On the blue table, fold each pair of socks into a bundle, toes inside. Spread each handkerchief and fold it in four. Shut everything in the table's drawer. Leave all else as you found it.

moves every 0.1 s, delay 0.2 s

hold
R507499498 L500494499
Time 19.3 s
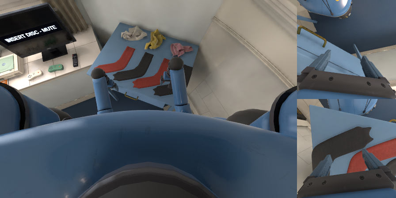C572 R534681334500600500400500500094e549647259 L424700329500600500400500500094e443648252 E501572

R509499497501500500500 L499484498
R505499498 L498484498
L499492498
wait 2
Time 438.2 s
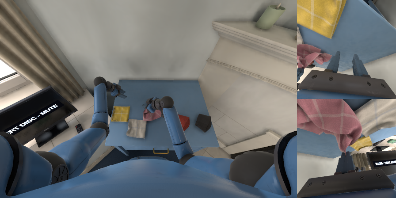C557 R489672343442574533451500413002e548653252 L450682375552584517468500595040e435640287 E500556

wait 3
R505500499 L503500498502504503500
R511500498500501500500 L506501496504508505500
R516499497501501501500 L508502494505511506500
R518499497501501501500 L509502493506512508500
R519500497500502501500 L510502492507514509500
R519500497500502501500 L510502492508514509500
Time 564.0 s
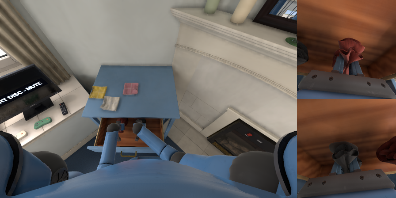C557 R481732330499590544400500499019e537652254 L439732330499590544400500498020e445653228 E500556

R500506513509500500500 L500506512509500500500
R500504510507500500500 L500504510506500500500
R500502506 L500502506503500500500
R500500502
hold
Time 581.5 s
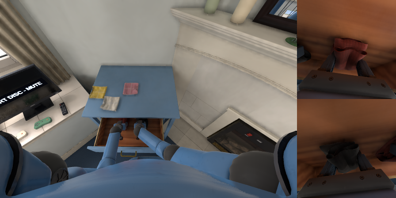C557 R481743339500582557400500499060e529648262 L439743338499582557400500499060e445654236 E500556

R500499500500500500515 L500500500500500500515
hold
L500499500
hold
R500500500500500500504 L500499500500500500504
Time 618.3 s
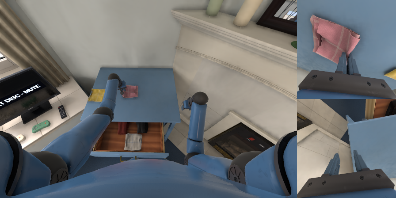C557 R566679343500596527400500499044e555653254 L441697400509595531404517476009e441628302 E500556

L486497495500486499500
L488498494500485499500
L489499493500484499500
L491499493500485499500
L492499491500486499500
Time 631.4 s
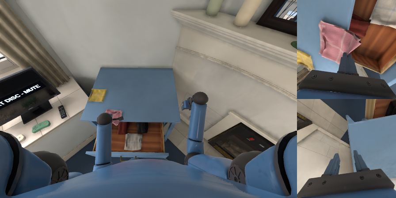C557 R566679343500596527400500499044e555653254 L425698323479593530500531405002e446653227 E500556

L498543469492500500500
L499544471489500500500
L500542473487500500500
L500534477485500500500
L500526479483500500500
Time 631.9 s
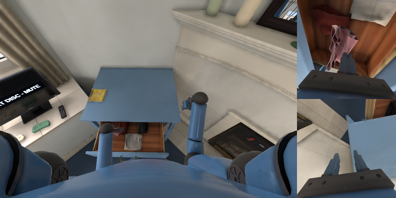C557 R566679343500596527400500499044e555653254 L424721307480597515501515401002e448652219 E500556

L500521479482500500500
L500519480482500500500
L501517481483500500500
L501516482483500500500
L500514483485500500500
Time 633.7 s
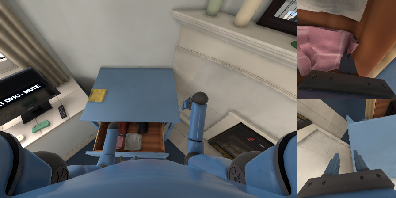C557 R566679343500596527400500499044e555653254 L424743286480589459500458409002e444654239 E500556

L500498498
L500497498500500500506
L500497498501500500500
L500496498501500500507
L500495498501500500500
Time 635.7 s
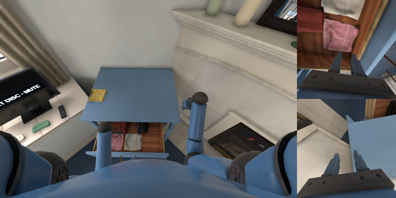C557 R566679343500596527400500499044e555653254 L423716292482598490501490400030e448652220 E500556

hold
L500500500
L500500500501500500503
L500500501501504499500
L500501501500508499506
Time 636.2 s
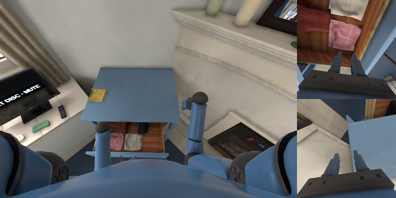C557 R567679343500596527400500499044e555653254 L423712294483598494501495400030e449652219 E500556

L501502502500510499500
L501503502500512498500
L501503502500514497500
L501503502500515497505
L501503502500515498500
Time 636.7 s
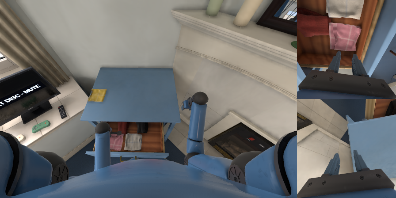C557 R566679343500596527400500499044e555653254 L423713295485599498486495401036e449652218 E500556

L501503503500516498503
L501503503500517497500
L501503503500517497503
L502504503500517497500
L502504503500517497503
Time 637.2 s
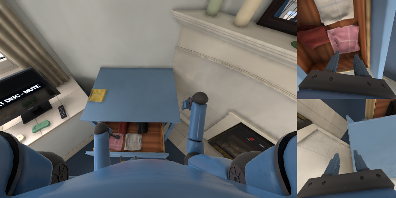C557 R566679343500596527400500499044e555653254 L423715296490599501457497410044e450652219 E500556

L501504502500516497500
L501504502500516498500
L501504502500515499500
L501505502499513499505
L501506502498513499500
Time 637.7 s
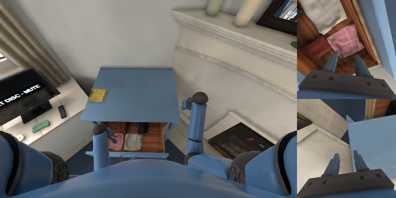C557 R566679343500596527400500499044e555653254 L424717298496600504431500428050e451652220 E500556

L502506502498513499500
L502506502499512499500
L501507502499512499505
L501507502499513500500
L501508502499514500500
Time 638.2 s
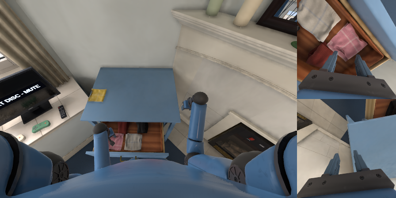C557 R567679343500596527400500499044e555653254 L425721299499600502415500448055e450652222 E500556

L501509502498515499500
L501509501498515499505
L502509501498517499500
L502510501498518499500
L501511502498515500500
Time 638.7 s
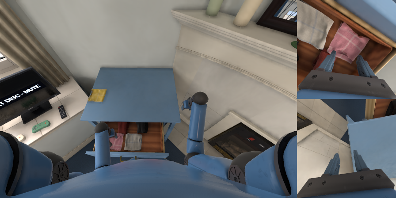C557 R566679343500596527400500499044e555653254 L426725300500600499404500472065e449653225 E500556

L500512501499511500500
L500514501499508500500
L500516500499506500500
L501515501499505500500
L501512500499505500500
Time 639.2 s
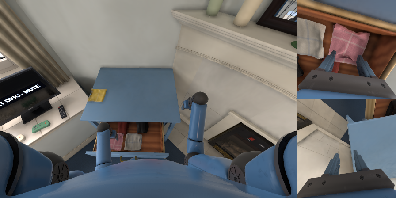C557 R566679343500596527400500499044e555653254 L426732301500600496400500498065e447653229 E500556

L500506500
hold
L500500500
hold
hold
L500503500
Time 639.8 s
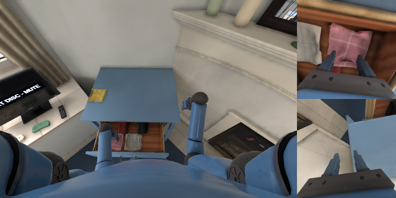C557 R566679343500596527400500499044e555653254 L426737301500600495400500504065e447654231 E500556

L500507500
L500510500
L500511500
L500510500
L500508500
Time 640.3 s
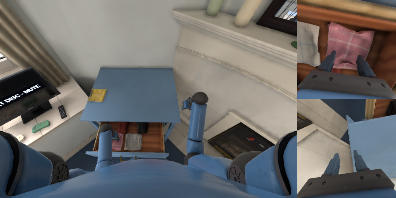C557 R566679343500596527400500499044e555653254 L426741301500600495400500504065e447654232 E500556

hold
L500501500
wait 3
L500500500
hold
L500501502500499500500
L500501504500498500500
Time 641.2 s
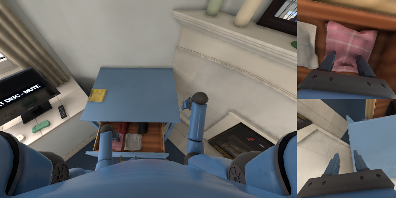C557 R566679343500596527400500499044e555653254 L426744301500600495400500504065e446654233 E500556

L500500504500497500500
L500500504500497500500
L500501504500498500500
L500501504500498500500
hold
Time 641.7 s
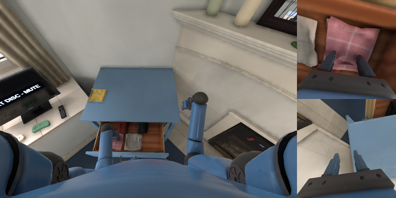C557 R566679343500596527400500499044e555653254 L426744303500600495400500500065e446654235 E500556

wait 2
L500500500
L500501500
L500502500
L500502500
hold
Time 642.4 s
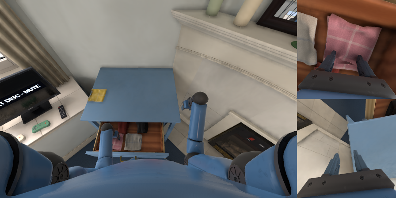C557 R566679343500596527400500499044e555653254 L426745304500600495400500499065e445654236 E500556

L500501500
hold
L500501502500499500500
L500502503
L500502504500499500500
L500501504500499500500
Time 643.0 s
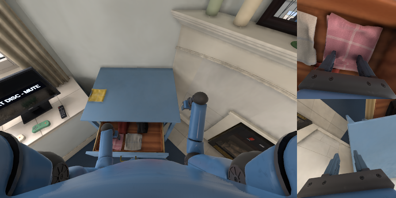C557 R566679343500596527400500499044e555653254 L426745305500600495400500498065e445654237 E500556

L500502504500499500500
L500502504500498500500
L500502504
L500502504500499500500
L500502504500499500500
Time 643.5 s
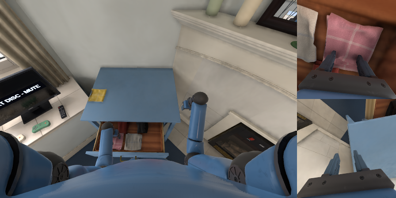C557 R566679343500596527400500499044e555653254 L426745307500600495400500495065e444654239 E500556

L500502503
hold
hold
L500499500501500500500
hold
L499498500501500500500
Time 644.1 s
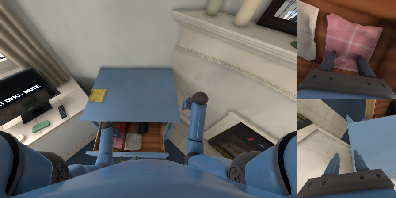C557 R566679343500596527400500499044e555653254 L426745308500600495400500495065e444654240 E500556

L499497500502501500500
L500497501503501500500
L500499503503500500500
L500500504504500500500
L500500505504500500500
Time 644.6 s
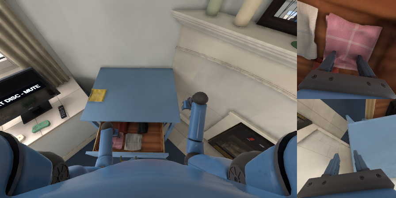C557 R566679343500596527400500499044e555653254 L426744308500600499400500496065e445654238 E500556

L500500505503500500500
L500500504502500500500
L500500502
L500499501501500500500
hold
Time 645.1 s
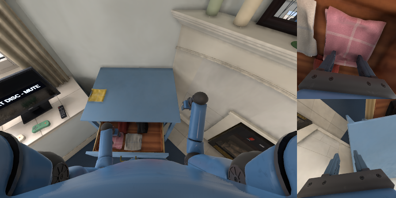C557 R566679343500596527400500499044e555653254 L426744311500600504400501496065e445654237 E500556

hold
L500495499
L500489498500500501497
L500483498
L500479498501500500496
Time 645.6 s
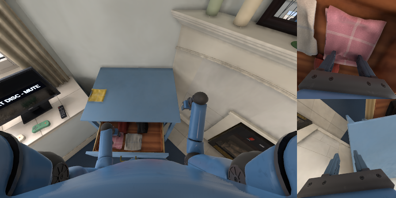C557 R567679343500596527400500499044e555653254 L426743311500600505400501496065e445654236 E500556

L499473496502501500500
L498468494503501500497
L497464493503501500500
L497463493503501500500
L497467494
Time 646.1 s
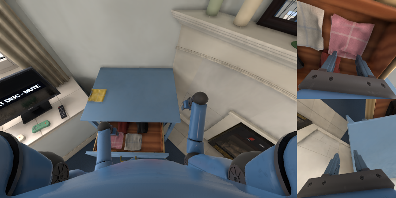C557 R566679343500596527400500499044e555653254 L426730309500600508400500496058e447654229 E500556

L498474495501500500500
L498486497501500500500
L499496499501500500497
L500500500500500500500
hold
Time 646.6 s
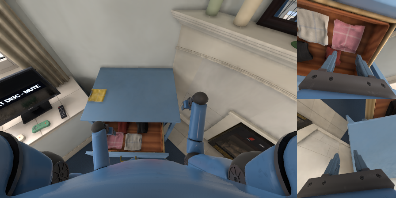C557 R566679343500596527400500499044e555653254 L424715306500599512400500497058e450653223 E500556

hold
hold
hold
hold
L497487504501501500497
L493474508503501500494
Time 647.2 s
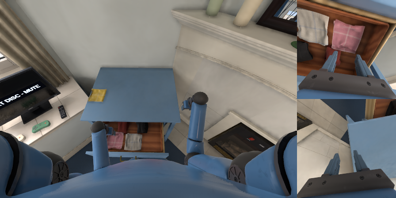C557 R566679343500596527400500499044e555653254 L424715306500599512400500497055e450653223 E500556

L491466510504501500500
L490463512504501500497
L488466515504501500500
L487472517504500500500
L485480522503500500500
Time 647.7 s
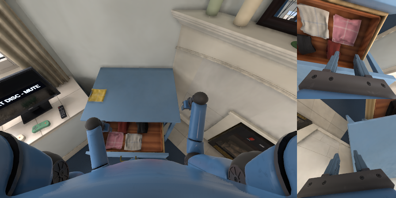C557 R566679343500596527400500499044e555653254 L421701310500598517400500499046e450653226 E500556

L482486528503500500500
L478489534503500500500
L476491540502500500497
L474492544502500500500
L474493546502500500496
